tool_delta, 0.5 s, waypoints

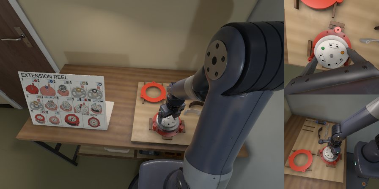R 138 632 351, -2 100 3, 91 0 42, 96. Base. Camera 1511, 0 78 62, 100 0 0

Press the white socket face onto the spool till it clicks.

R498500518500500500490 B500500500
